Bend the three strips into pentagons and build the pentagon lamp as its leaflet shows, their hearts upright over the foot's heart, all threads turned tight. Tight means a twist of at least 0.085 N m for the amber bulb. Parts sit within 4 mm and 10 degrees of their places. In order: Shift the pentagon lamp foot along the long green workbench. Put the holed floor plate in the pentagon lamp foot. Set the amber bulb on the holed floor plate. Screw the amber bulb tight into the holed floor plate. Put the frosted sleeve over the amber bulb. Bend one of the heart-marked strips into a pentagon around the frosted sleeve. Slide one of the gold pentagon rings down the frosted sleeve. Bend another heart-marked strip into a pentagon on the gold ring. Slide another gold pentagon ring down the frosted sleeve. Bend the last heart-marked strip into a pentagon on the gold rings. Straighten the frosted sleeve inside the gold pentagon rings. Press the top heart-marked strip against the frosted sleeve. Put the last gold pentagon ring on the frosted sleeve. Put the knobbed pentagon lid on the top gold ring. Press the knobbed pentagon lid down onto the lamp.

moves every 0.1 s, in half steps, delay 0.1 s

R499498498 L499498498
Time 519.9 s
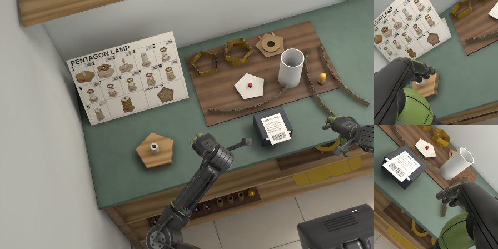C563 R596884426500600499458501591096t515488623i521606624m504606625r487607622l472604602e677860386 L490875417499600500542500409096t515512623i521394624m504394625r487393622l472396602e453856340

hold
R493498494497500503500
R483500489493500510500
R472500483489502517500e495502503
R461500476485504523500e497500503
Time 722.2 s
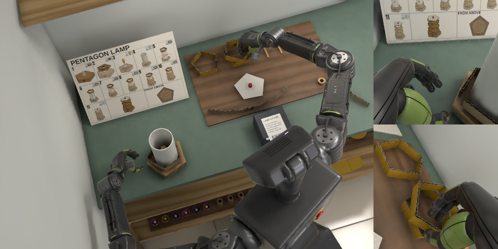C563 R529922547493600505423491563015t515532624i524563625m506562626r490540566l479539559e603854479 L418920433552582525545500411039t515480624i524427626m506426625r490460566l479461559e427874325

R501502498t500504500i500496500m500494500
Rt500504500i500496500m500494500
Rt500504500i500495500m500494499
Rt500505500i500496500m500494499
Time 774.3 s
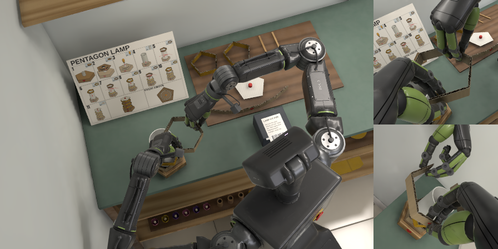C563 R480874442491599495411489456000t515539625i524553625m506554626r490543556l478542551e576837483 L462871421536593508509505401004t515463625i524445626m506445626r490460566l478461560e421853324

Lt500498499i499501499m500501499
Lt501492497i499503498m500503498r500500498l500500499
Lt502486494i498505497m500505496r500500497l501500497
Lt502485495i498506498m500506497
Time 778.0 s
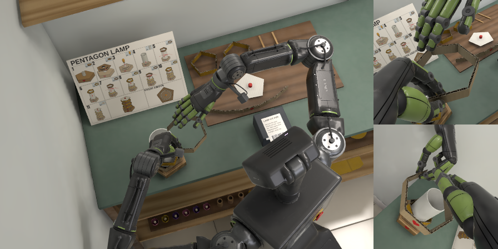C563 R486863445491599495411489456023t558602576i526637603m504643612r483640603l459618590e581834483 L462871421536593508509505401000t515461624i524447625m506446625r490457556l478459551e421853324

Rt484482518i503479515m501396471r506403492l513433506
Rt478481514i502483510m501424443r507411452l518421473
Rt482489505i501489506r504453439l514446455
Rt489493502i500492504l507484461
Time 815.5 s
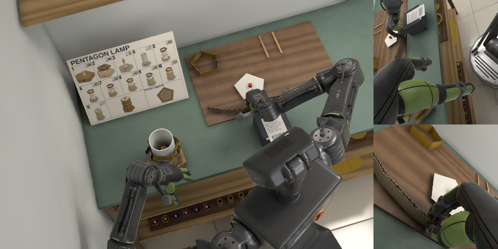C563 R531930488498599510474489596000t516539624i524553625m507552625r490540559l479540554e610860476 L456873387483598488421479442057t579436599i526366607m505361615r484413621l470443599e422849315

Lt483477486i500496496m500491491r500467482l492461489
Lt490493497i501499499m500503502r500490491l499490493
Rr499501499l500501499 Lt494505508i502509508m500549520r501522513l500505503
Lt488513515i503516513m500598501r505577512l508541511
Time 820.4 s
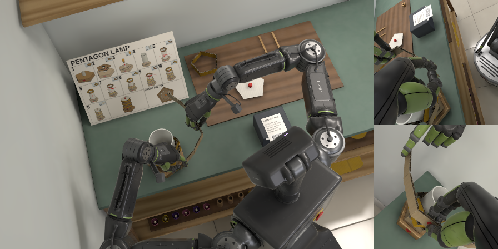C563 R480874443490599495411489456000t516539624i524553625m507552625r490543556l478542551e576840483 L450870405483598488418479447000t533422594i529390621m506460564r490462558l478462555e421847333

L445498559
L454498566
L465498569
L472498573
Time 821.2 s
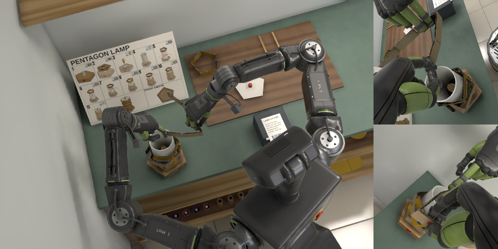C563 R480874443490599495411489456000t516539624i524553625m507552625r490543556l478542551e576839483 L437871434484598489418481447000t533422594i529390621m506460564r490462558l478462555e428844359

L539502545506498493500
L551504532507498492500
L554504516506500493500
L550502507506502495500
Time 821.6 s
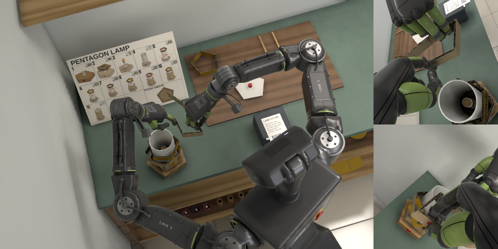C563 R480874443490599495411489456000t516539624i524553625m507552625r490543556l478542551e576839483 L447872443490599493417487445000t533422594i529390621m506460564r490462558l478462555e430846365

L531500501503502497500
hold
hold
L501498498
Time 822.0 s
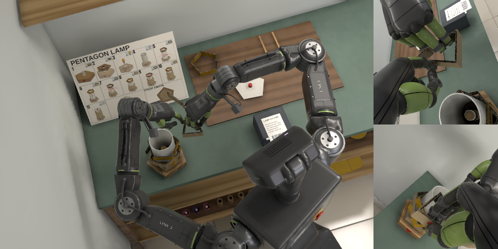C563 R480874443490599495411489456000t516539624i524553625m507552625r490543556l478542551e576839483 L451873443491599494417489446000t533422594i529390621m506460564r490462558l478462555e431847365

L503498497
L506496495
L508496494
L508498494
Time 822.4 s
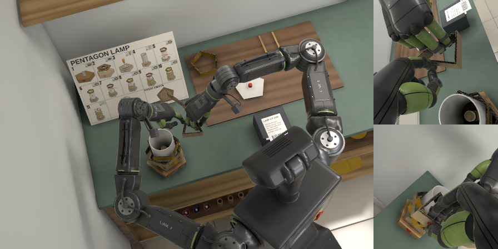C563 R480874443490599495411489456000t516539624i524553625m507552625r490543556l478542551e576840483 L452872443491599494417489446000t533422594i529390621m506460564r490462558l478462555e430847365

L499498498
hold
L498498499
hold
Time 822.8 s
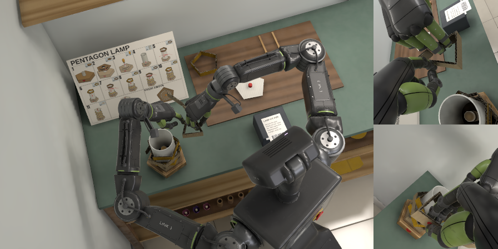C563 R480874443490599495411489456000t516539624i524553625m507552625r490543556l478542551e576840483 L452872443491599494417489446000t533422594i529390621m506460564r490462558l478462555e430848365

hold
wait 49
L486484492
Rt502517494i498494498 L473470486499500502500
L468464482499500504500
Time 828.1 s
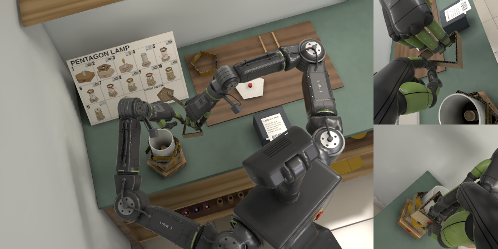C563 R480874443490599495411489456000t516539624i524553625m507552625r490543556l478542551e576839483 L450870442491599494417489446000t533422594i529390621m506460564r490462558l478462555e430846365

L466464482496500505500
L465464483496500505500
Rt502516494i498492497 L470466487
L482478490499500502500
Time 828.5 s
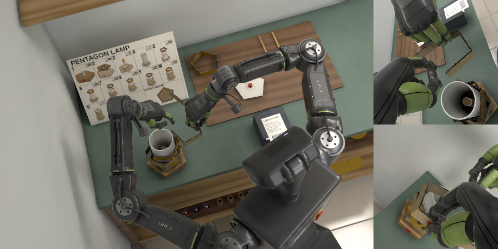C563 R480874443490599495411489456000t516539624i524554626m507552625r490543556l478542551e576839483 L442863439488599492417485446000t533422594i529390621m506460564r490462558l478462555e430841364

hold
hold
hold
hold
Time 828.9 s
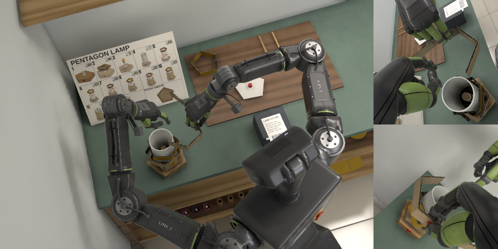C563 R480874443490599495411489456000t516539624i523554626m507552625r490543556l478542551e576840483 L440861438487599492417485446000t533422594i529390621m506460564r490462558l478462555e430840364

hold
hold
hold
Rt501515494
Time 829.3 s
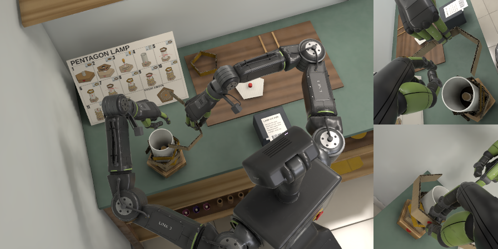C563 R480874443490599495411489456000t516539624i523554626m507552625r490543556l478542551e576839483 L441861438487599492417485446000t533422594i529390621m506460564r490462558l478462555e430840364

L495498509499496502500
L479496537496486505500
L476496562494478507500
L497496568496476507500
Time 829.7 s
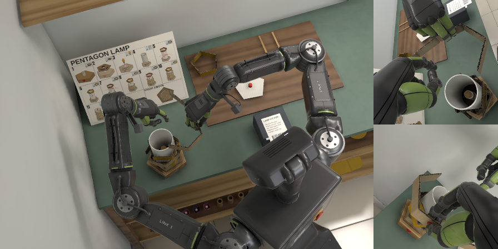C563 R480874443490599496411489456000t516539624i523554626m507552625r490543556l478542551e576839483 L437861443486598489421482441000t533422594i529390621m506460564r490462558l478462555e435837371

L521496569498474506500
L541498566499472504500
L551498567501470502500
L554498566502470501500e552484549
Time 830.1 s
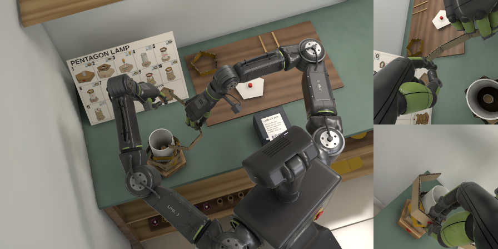C563 R480874443490599495411489456000t516539624i523554626m507552625r490543556l478542551e576839483 L443861459486598483435478427000t533422594i529390621m506460564r490462558l478462555e445833383

L548504558502474501500e550480544
L532518539502482501500e531490528
L519532520502490501500e509504511
L507542506
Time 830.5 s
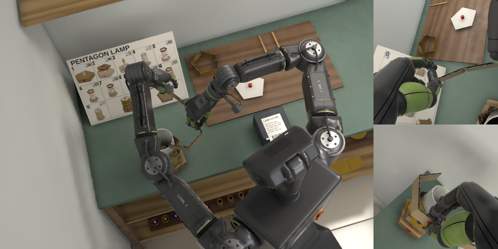C563 R481874443490599495411489456000t516539624i523554626m507552625r490543556l478542551e576840483 L452865471488598481449478417000t533422594i529390621m506460564r490462558l478462555e452831389

L501540498
Rt500515494
L501502496
hold
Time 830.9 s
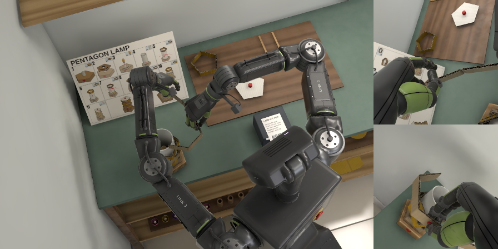C563 R480874443490599495411489456000t516539624i523554626m507552625r490543556l478542551e576839483 L452871471489598482449479417000t533422594i529390621m506460564r490462558l478462555e450834388

hold
hold
hold
L500498494
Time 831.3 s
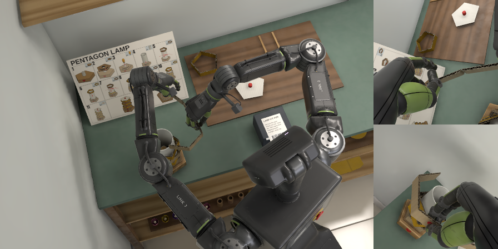C563 R480874443490599495411489456000t516539624i523554625m507552625r490543556l478542551e576839483 L452871471488598482449479417000t533422594i529390621m506460564r490462558l478462555e450834388

hold
hold
hold
L483498489501500498500
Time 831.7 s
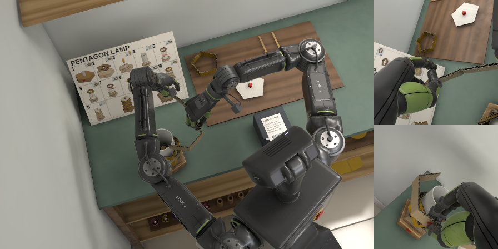C563 R480874443490599495411489456000t516539624i523554625m507552625r490543556l478542551e576839483 L452871471488598482449479417000t533422594i529390621m506460564r490462558l478462555e450834387

L466498480501502498500
L452498465501506498500
L448498456500512500500
L448498449500516500500
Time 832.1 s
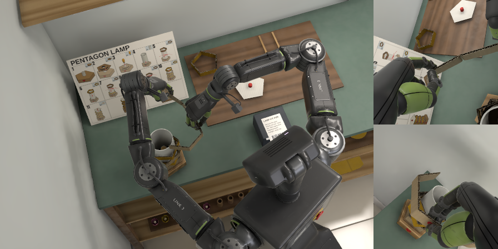C563 R480874443490599495411489456000t516539624i523554625m507552625r490543556l478542551e576839483 L443871465489598483445479419000t533422594i529390621m506460564r490462558l478462555e444836383

L455498447500518500500
L462498445500520500500
L469498443500524500500e471504462
L474500438500528500500e470502460
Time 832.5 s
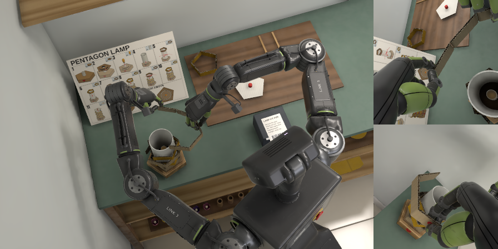C563 R480874443490599495411489456000t516539624i523554625m507552625r490543556l478542551e576840483 L433871452485598485431479431000t533422594i529390621m506460564r490462558l478462555e437837375

L483498439500528500500
L492498441498530499500
L502498442498530499500
L514498439500522500500
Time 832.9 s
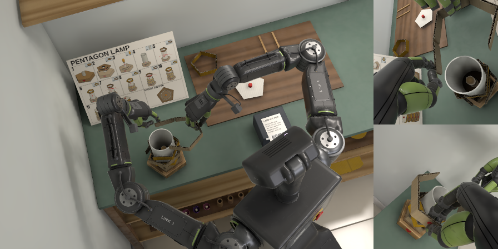C563 R480874443490599495411489456000t516539624i523554625m507552625r490543556l478542551e576840483 L431871441483598488419479446000t533422594i529390621m506460564r490462558l478462555e431839366

L523498438500514500500
L531498436
L538498440499502498500e479508444
L544500450499500496500
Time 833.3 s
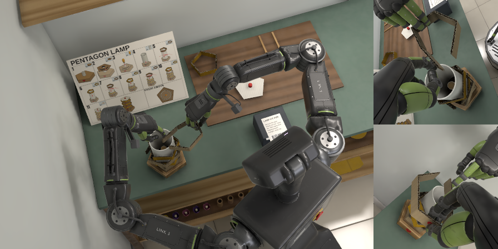C563 R480874443490599495411489456000t516539624i523554625m507552625r490543556l478542551e576840483 L437871428482598490415479451000t533422594i529390621m506460564r490462558l478462555e425842353

L547502462502500494500
L549502475502500492500
L549500489502500492500
L548502502505500491500
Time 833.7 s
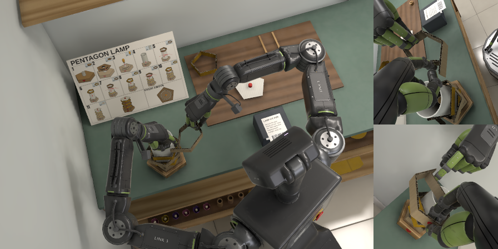C563 R480874443490599495411489456000t516539624i523554625m507552625r490543556l478542551e576840483 L447872422486599492414484451000t533422594i529390621m506460564r490462558l478462555e423844347

L547504510505500491500
L543502517
L537500521501500496500
L523498515
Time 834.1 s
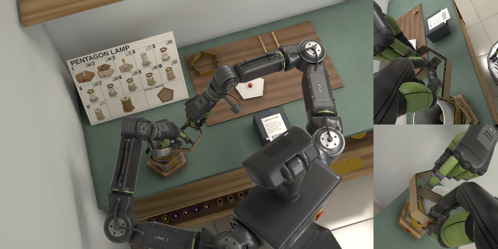C563 R480874443490599495411489456000t516539624i523554625m507552625r490543556l478542551e576840483 L457872426491599494414489451000t533422594i529390621m506460564r490462558l478462555e424846350

hold
hold
hold
L501498498
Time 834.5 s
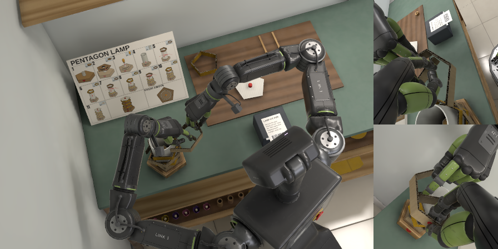C563 R480874443490599495411489456000t516539624i523554625m507552625r490543556l478542551e576839483 L458872427491599494414489451000t533422594i529390621m506460564r490462558l478462555e425846351

L503498503502500501500
L505500506
L507500506
L507498506
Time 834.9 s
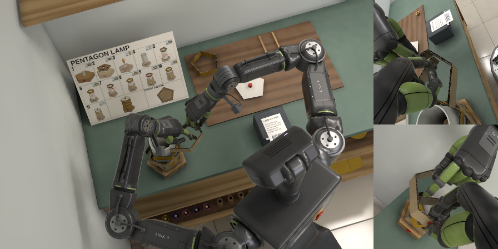C563 R480874443490599495411489456000t516539624i523554625m507552625r490543556l478542551e576839483 L459873428491599495414489451000t533422594i529390621m506460564r490462558l478462555e425846352

L507498506502500499500
L504498507
L499498496500500500500i499498499
Rt500516494i499494498 Li498497499
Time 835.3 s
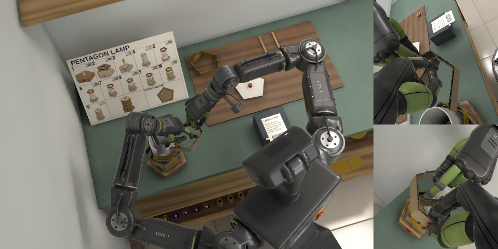C563 R480874443490599495411489456000t515538624i523554625m507552625r490543556l478542551e576839483 L459873429491599495413490451000t533422594i529391622m506460564r490462558l478462555e425846353

Li498497499
Li499499500
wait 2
Li499498499
hold
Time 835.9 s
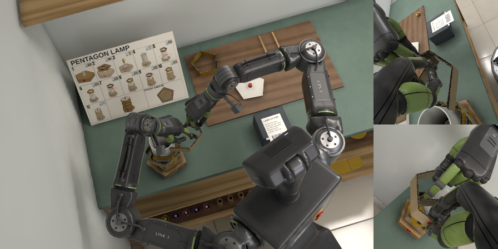C563 R480874443490599495411489456000t515538624i523554626m507552625r490543556l478542551e576839483 L459873429491599495413490451000t533422594i529391622m506460564r490462558l478462555e425846353

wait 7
Li499497499
hold
hold
hold
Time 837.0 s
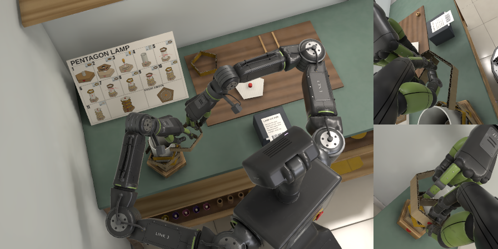C563 R480874443490599495411489456000t515538624i523554626m507552625r490543556l478542551e576839483 L459873429491599495413490451000t533422594i529390621m506460564r490462558l478462555e425846353

hold
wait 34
L499490498502498501500
L493480496
Ri499493497m499494497 L485470495i499498499
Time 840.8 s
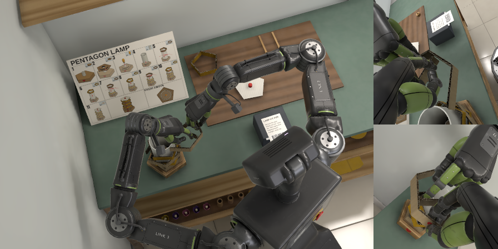C563 R480874443490599495411489456000t515538624i523554626m507552625r490543556l478542551e576839483 L458871429491600496414490451000t533422594i528390621m506460564r490462558l478462555e425845352

L475464493498498501500
L455458483496500505500i501501500
L440456476495500509500i501502501
L458470481
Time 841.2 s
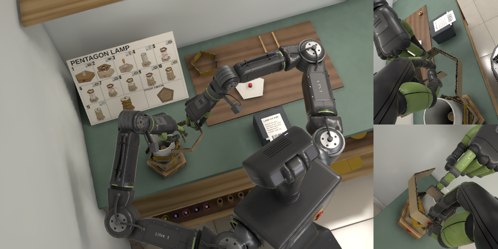C563 R480874443490599495411489456000t515539624i524553625m507552625r490543556l478542551e576839483 L450864426489599494414487450000t533422594i528389621m506460564r490462558l478462555e425841351

L486488492
hold
hold
hold
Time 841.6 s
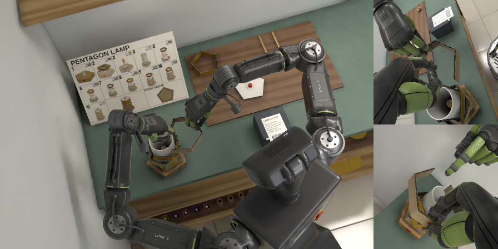C563 R480874443490599495411489456000t515539624i524553625m507552625r490543556l478542551e576839483 L446861425487599493415485450000t533422594i529390621m506460564r490462558l478462555e425840351

hold
L502500499
L504500501
hold
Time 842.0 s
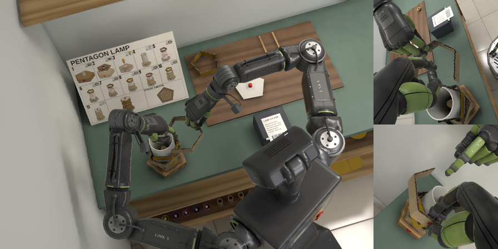C563 R480874443490599495411489456000t515539624i524553625m507552625r490543556l478542551e576839483 L447861425487599493415485450000t533422594i529390621m506460564r490462558l478462555e425840351

hold
hold
Lt500501502
Lt499515515i499501501m500501512r500500501
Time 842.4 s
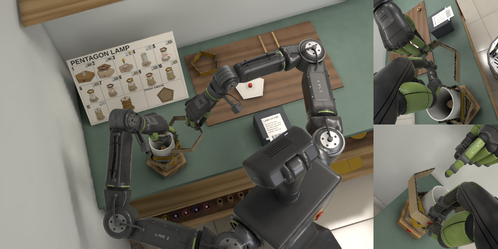C563 R480874443490599495411489456000t515539624i524553625m507552625r490543556l478542551e576839483 L447861425487599493415485450000t533422595i529390621m506460564r490462558l478462555e425840351

Lt494544530i497503502m499490539r500500502
Lt489571529i495504503m500459557r500499505l501500502
Lt487569516m500436547
Lt487552500m501443522l501499504
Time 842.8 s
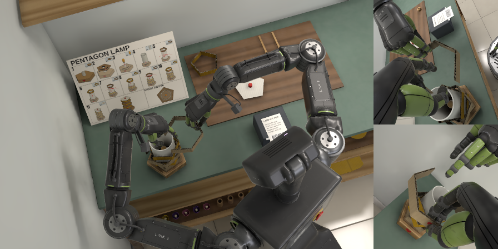C563 R480874443490599495411489456000t515539624i524553625m507552625r490543556l478542551e576839483 L447861425487599493415485450042t526474627i525393624m504441614r490462562l478462556e425840351

Lt492527495m502468503
Lm501488499r500499502
hold
hold
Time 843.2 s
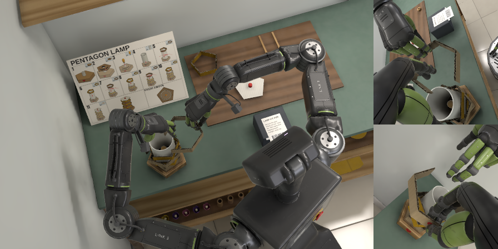C563 R480874443490599495411489456000t515539624i524553625m507552625r490543556l478542551e576839483 L447861425487599493415485450096t516512623i524394624m506394625r490461564l479462559e425840351

Lr500499501
hold
Rt501516494i499494497m499492496
hold
hold
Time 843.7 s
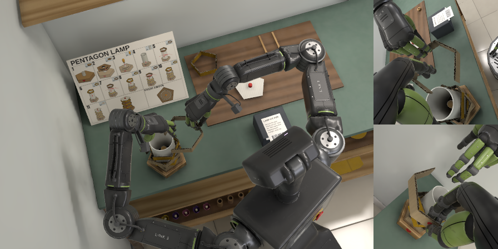C563 R480874443490599495411489456000t515539624i524553625m507552625r490543556l478542551e576839483 L447861425487599493415485450096t515512623i524394624m506393625r490460566l479461559e425840351

hold
hold
hold
hold
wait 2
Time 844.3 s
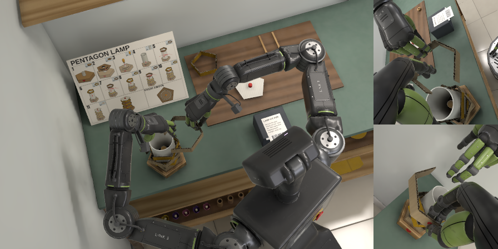C563 R480874443490599495411489456000t515539624i524553625m507552625r490543556l478542551e576839483 L447861425487599493415485450096t515512623i524394624m506393625r490460566l479461559e425840351

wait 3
L501480498496480493500t500489501i500508501m500507500
L501464498492460485500t500482501i500515501m500513500
L507460498491454481500i500514500m500513500e498480485
L514468496492452479500t500486500i500512500m500513500
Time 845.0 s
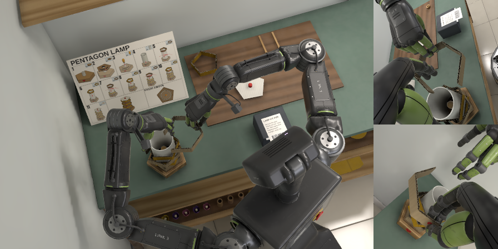C563 R480874443490599495411489456000t515539624i524553625m507552625r490543556l478542551e576840483 L447857425496599488425489435080t515499624i524406625m506403625r490460566l479461559e425837349

L521486492494452477500t500486500i500512500m500512500
L526506489498452479500t500487500i500513500m500512500
L527520487500452479500t500488500i500512500m500512500
L524526488500452477500t500490500i500512500m500512500
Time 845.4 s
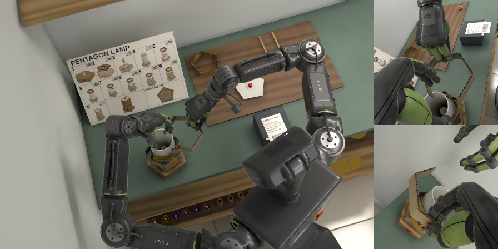C563 R480874443490599495411489456000t515539624i524553625m507552625r490543556l478542551e576840483 L453855424517598487452497413050t515484624i524421625m506418625r490460566l479461559e422840340

L522528488502452478500t500492500i500511500m500512500
L522530490504452478500t500494500i500505500m500510500
L520532489506452479500t500499500i500504500m500505500
L518532489508456481500t500498500m500503500
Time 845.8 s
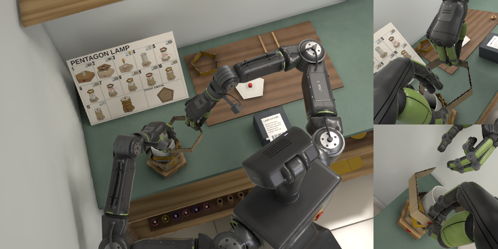C563 R480874443490599495411489456000t515539624i524553625m507552625r490543556l478542551e576840483 L458862422536593499486504401028t515474624i524432625m506431625r490460566l479461559e421846327

L512518493506474487500t500499500
Li500501500r500500499l500499499
L502498501500498500500i500501500m500501500r500500501l500499500
Rt502516494i498495498 Lt500498500i500502500m500501500r500500499l500499499
